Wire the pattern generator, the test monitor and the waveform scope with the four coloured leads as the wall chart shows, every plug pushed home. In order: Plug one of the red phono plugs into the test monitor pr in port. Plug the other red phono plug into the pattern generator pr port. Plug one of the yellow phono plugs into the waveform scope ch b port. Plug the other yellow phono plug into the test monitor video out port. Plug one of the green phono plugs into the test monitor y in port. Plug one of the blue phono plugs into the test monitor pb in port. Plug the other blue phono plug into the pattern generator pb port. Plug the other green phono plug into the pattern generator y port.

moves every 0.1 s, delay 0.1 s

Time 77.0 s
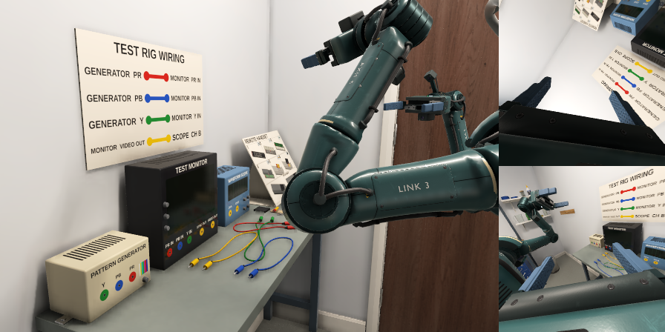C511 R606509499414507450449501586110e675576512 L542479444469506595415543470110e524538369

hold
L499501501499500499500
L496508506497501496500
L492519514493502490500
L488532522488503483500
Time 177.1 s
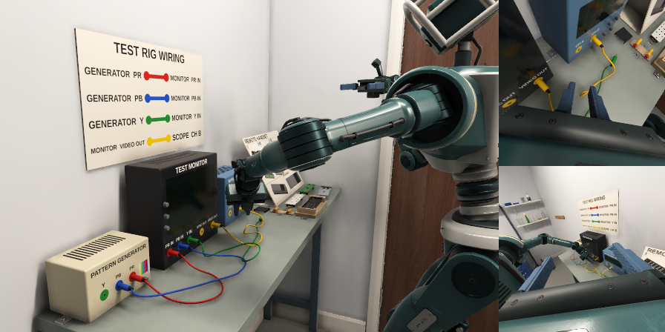C511 R593493573418507444444501583110e661560591 L497591518489577563599500517026e526525415

L526501548501512500500e491508539
L521501539500509500500
L515500529500506500500
L511500519501504500500
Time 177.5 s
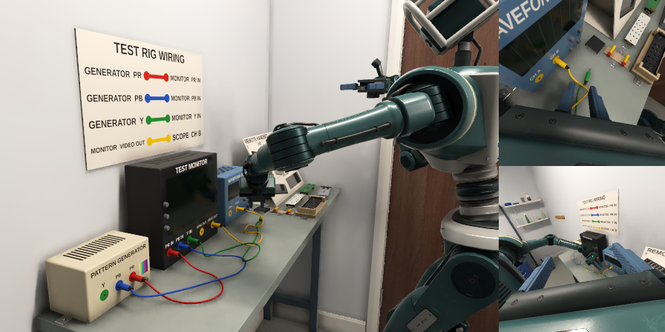C511 R593493573418507444444501583110e661560591 L508591538501576565600500499026e522529432

L505500509
hold
hold
L500507505500502500500
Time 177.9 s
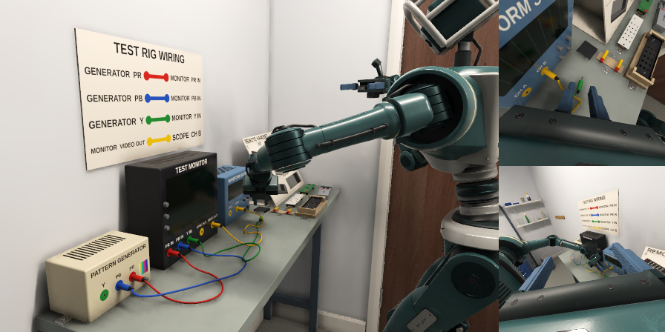C511 R593493573418507444444501583110e661560591 L511591544503576565600500496026e522530436

L501516510501504500500
L502524513502506500500
L501528512503506501500
L501526508502504501500
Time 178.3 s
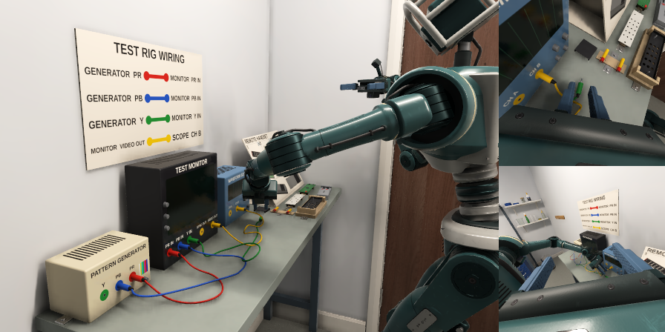C511 R593493573418507444444501583110e661560591 L511597547506575566600500490026e523534440

L501520503
L500512501
L499508500
L500505499
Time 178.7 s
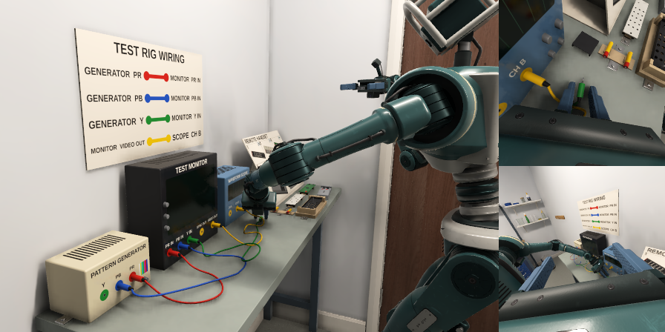C511 R593493573418507444444501583110e661560591 L511606549508574567599501487026e525539444

hold
hold
hold
L500500500500500500474
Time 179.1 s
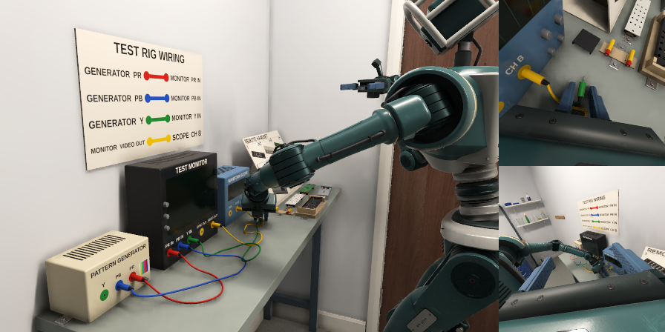C511 R593493573418507444444501583110e661560591 L511607549508574567599501487026e525540444

hold
hold
hold
hold
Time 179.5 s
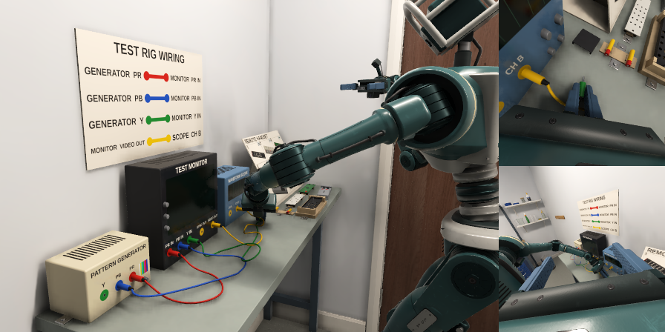C511 R593493573418507444444501583110e661560591 L511607549508574567599501487011e525540444

hold
L502500500
L505499500
L509499500
L515498500e498495499
L518497501e498493498
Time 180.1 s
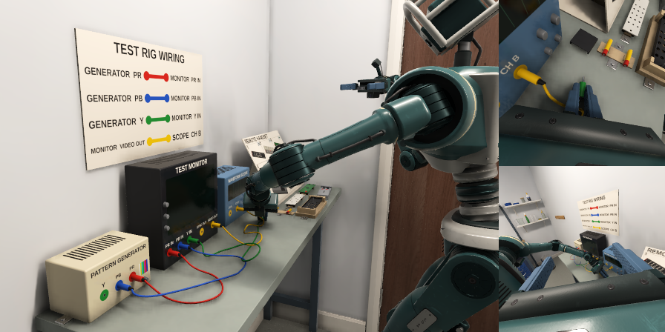C511 R593493573418507444444501583110e661560591 L513607549508574567599501487010e525540444

L519496501
L516491498
L512482492500499499500
L512479481500497499500
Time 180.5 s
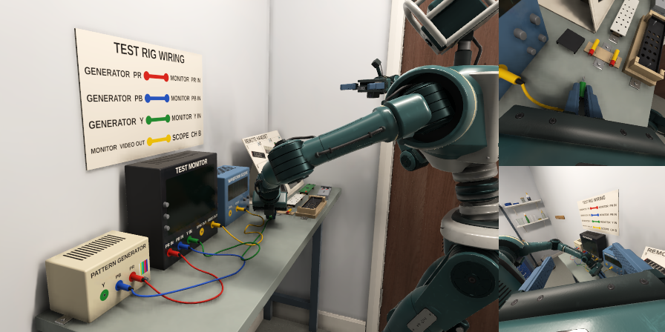C511 R593493573418507444444501583110e661560590 L521605549508574567599501487010e524537442

L517484467500494500500
L522492456500492500500
L524496448500490499500
L519498444500489499500
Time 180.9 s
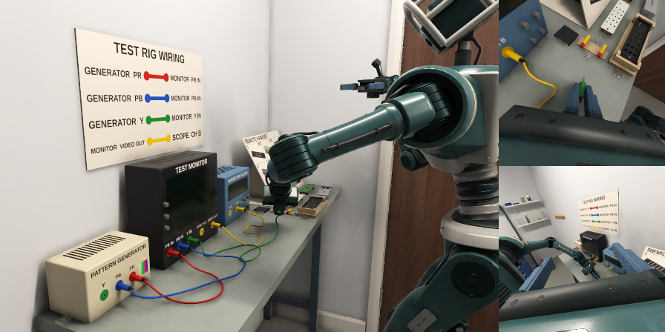C511 R593493573418507444444501583110e661560590 L528598536503574567600501495010e525533428

L510498441500488500500
L500498440500488500500
L492497440500488500500
L484497441500487500500
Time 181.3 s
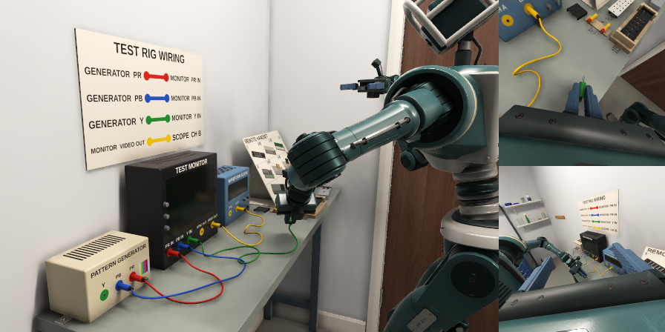C511 R593493573418507444444501583110e661560590 L532597511491574567599501512010e533529405

L479497442500487500500
L476497443500487500500
L473497443500486500500
L471497444500486500500
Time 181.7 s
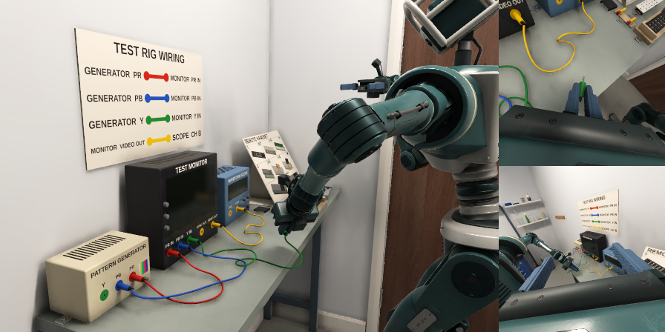C511 R593493573418507444444501583110e661560590 L525596487479574564595501530010e543514389

L469498445500486499500
L466497446500485499500
L462497447500485500500
L460497450500486500500
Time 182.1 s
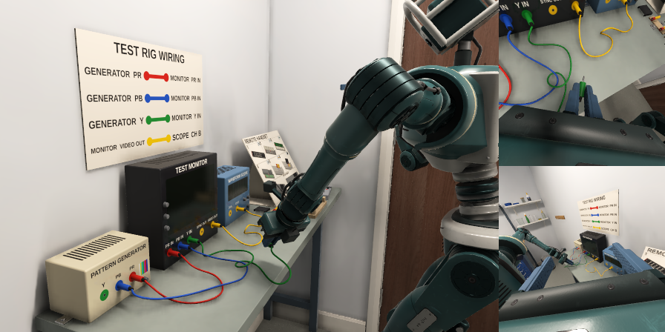C511 R593493573418507444444501583110e661560590 L512594463467574559587500549010e551501382

L458498452499486500500
L455498454499486500500
L453498457500486500500
L451497459500486500500
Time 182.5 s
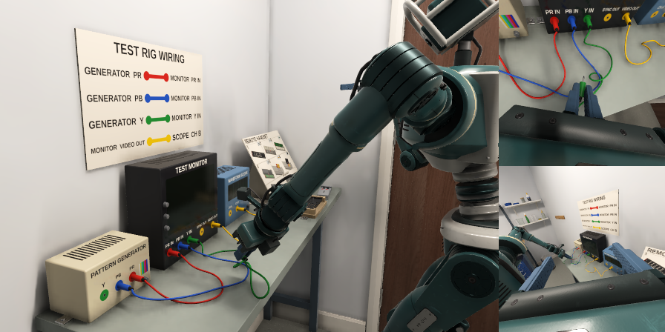C511 R593493573418507444444501583110e661560590 L494593442456574550575500566010e555496380

L451497460500487501500
L450498460500487501500
L449497461500487500500
L451498463500488500500
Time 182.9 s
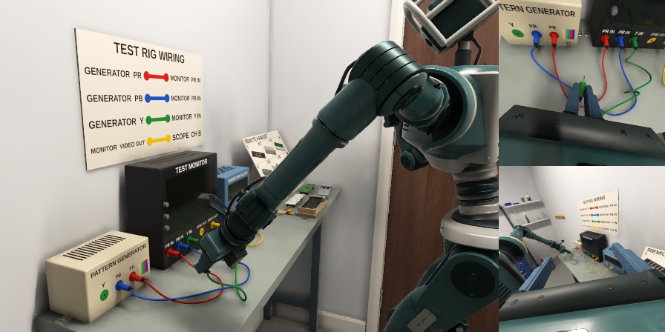C511 R593493573418507444444501583110e661560590 L473592425447574541561500579010e550496384

L454499467500490500500
L458501472500491501500
L467504480499493501500
L474505487500495501500
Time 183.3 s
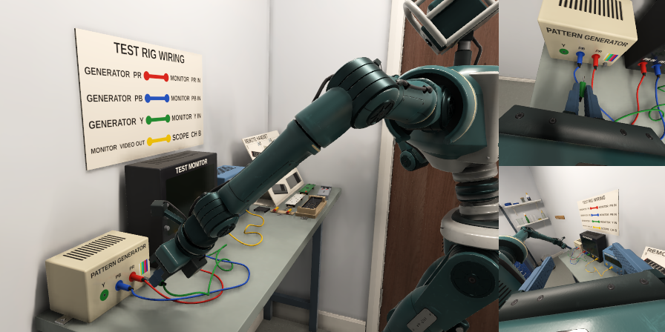C511 R593493573418507444444501583110e661560590 L454592411441574533548499588010e543503388

Re500500501 L477506490500495500500e504541498
L478508492500495500500e501542504
L476511500500496501500e496542512
L482514503e493534515
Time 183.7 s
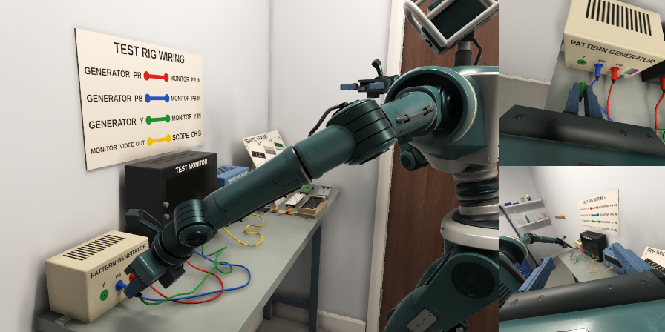C511 R593493573418507444444501583110e661560591 L444594406439574529542499591010e544518388

L489510503499499500500e495521512
L494504502
L498501501
hold
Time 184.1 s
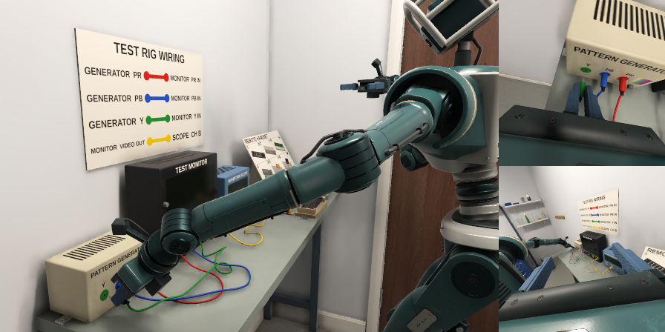C511 R593493573418507444444501583110e662560591 L439599407439574527540499592010e542529394

L500500500
hold
L499500501
L497500502500500501500
L496499503
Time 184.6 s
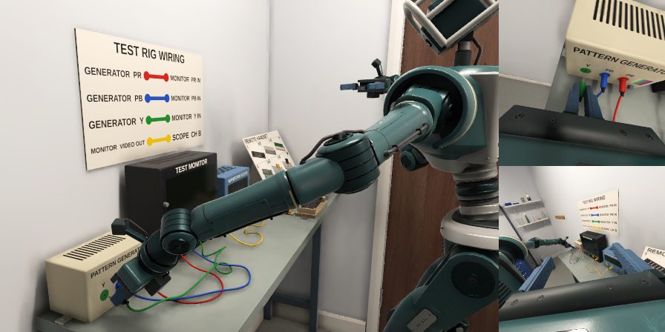C511 R593493573418507444444501583110e662560591 L438599407439574527540499592010e542529394

L495499503
L495500503
L495501502
L495500502
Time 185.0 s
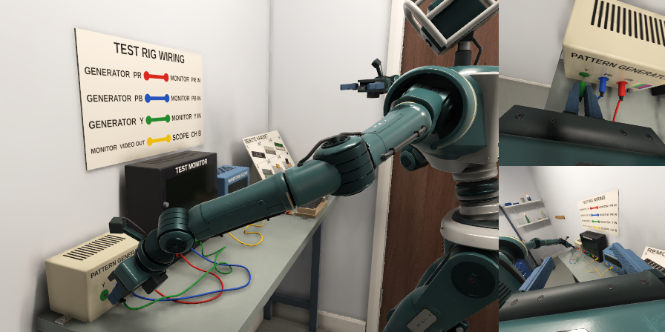C511 R593493573418507444444501583110e661560591 L437599408438573527540500592010e541531396

L494499502499500500500
L495500503
L494500503
L493500503
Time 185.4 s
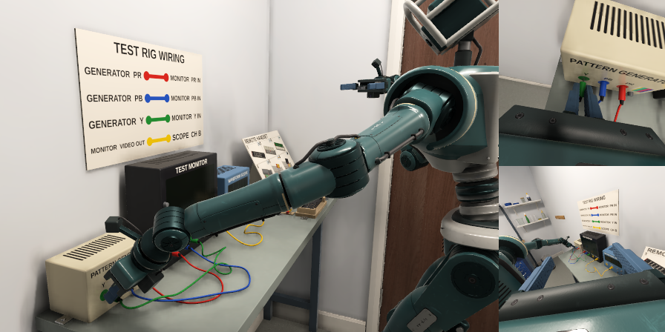C511 R593493573418507444444501583110e661560591 L435599409438574526540500592010e539532398

L493500503
L492500503
L491500504
L490500504
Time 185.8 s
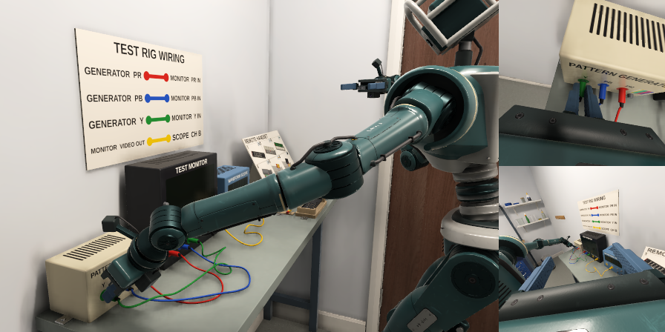C511 R594493573418507444444501583110e661560591 L433599410439575527540500592010e537533401

L490500504
L488500505
L486500506
L498503500500500500500
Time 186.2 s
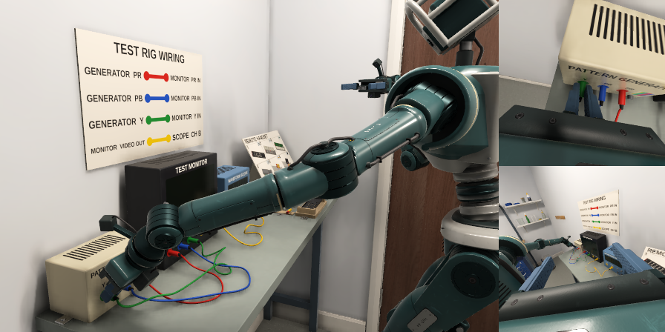C511 R594493573418507444444500583110e661560591 L433599410440576526540500591011e536534403

hold
hold
hold
hold
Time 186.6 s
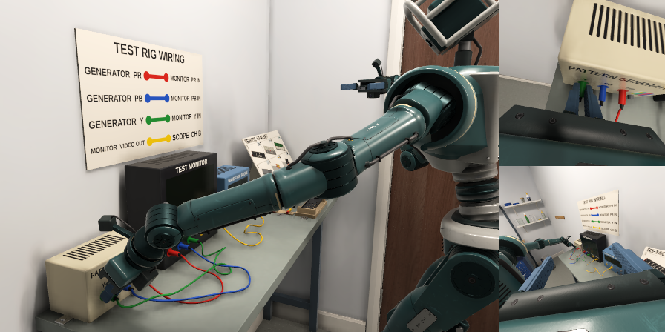C511 R594493573417507444444501583110e662560591 L433599410441576526541500591011e536534403

hold
L499501500500500500500
hold
hold
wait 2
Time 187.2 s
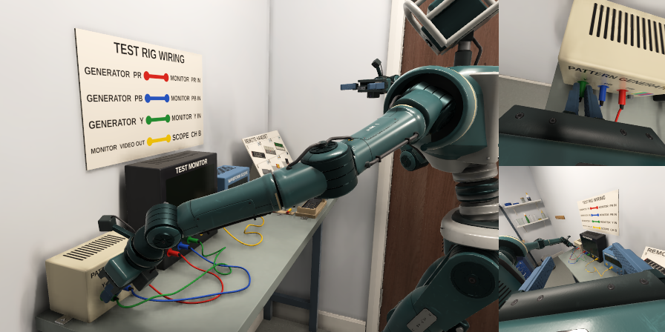C511 R593493573418507444444501583110e661560591 L433599410441576527541500591011e536534403

L500500500
hold
hold
hold
L500500500500500500521
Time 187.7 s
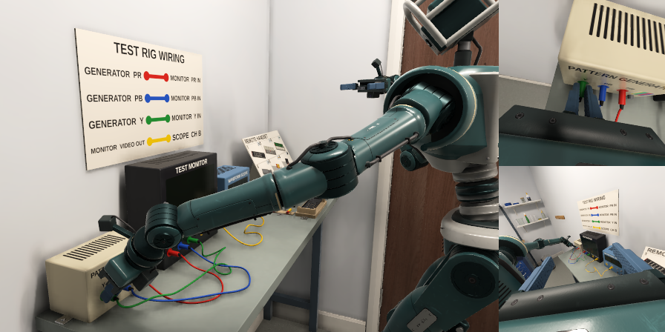C511 R593493573418507444444501583110e662560591 L433599410441576526541500591011e536534402

hold
hold
hold
L501499499
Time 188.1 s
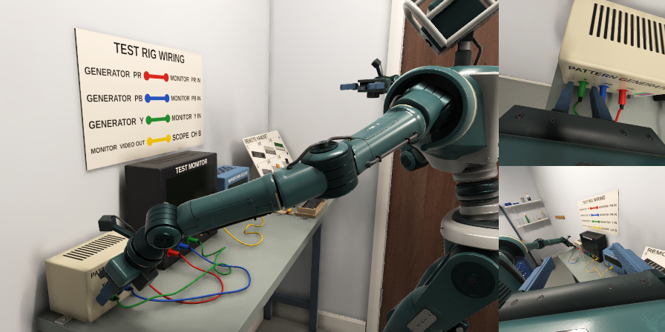C511 R593493573418507444444501583110e662560591 L433599410441576526541500591032e536534402

L504495498
L508488496
L515480494
L522472495
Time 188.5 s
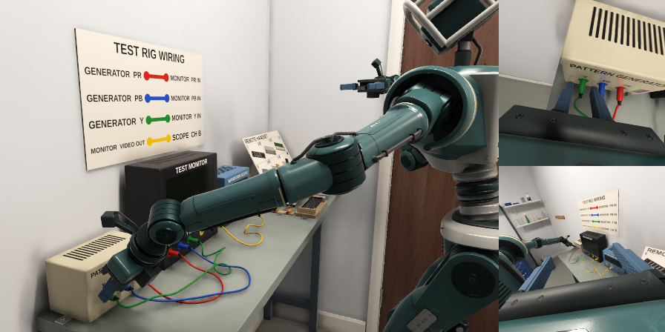C511 R593493573418507444444501583110e662560591 L435596409441576526541500591032e538531398

L530465500
L535462506
L538463509
L538466507
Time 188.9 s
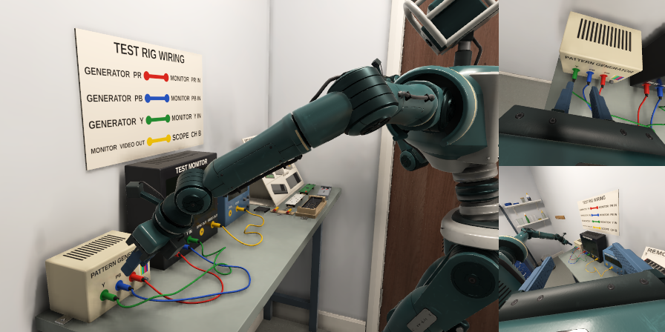C511 R593493573418507444444501583110e661560590 L448581409440576526541500591032e544504388

L534470505
L527475505
L520481505
L513488504
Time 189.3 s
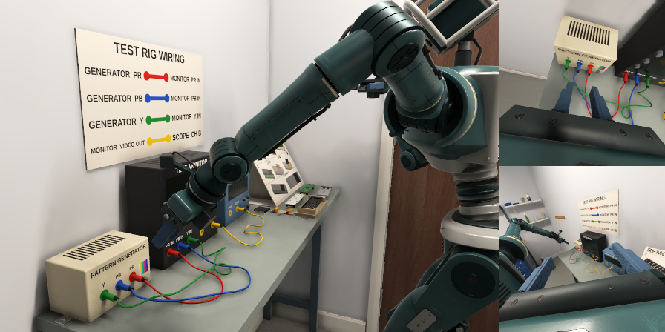C511 R593493573418507444444501583110e661560590 L461569412440576526541500591032e551482388

L506494502
hold
hold
hold
hold
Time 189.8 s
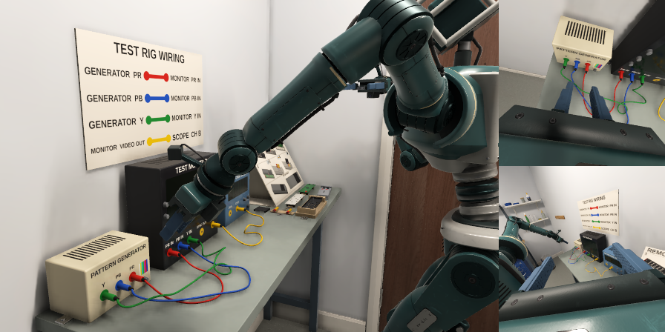C511 R593493573418507444444501583110e661560591 L464567413441576526541500591032e554478388

hold
L500500500500499500500
hold
L500500500500500500500
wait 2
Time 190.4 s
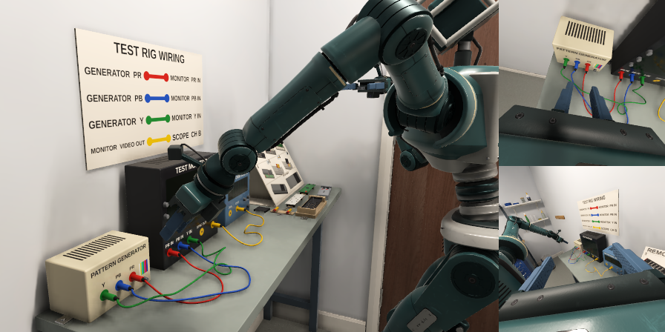C511 R593493573418507444444501583110e662560591 L464567413440576526540500592032e553478388

hold
hold
hold
hold
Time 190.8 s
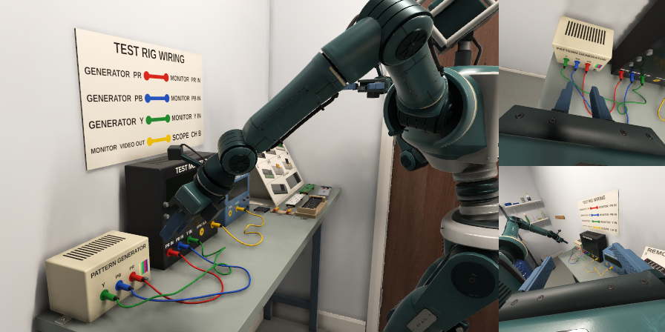C511 R593493573418507444444501583110e662560591 L464567413441576526540500591032e554478388

hold
hold
hold
hold
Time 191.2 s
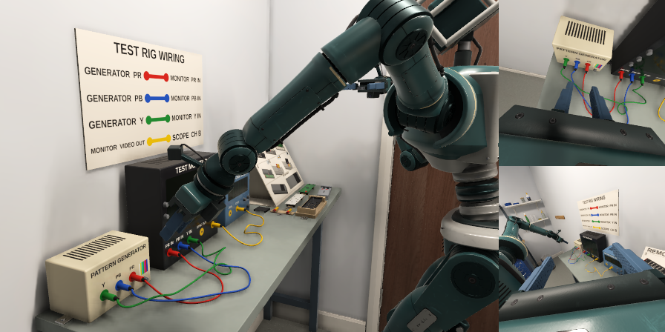C511 R593493573418507444444501583110e662560591 L464567413441576526540500591032e553478388

done
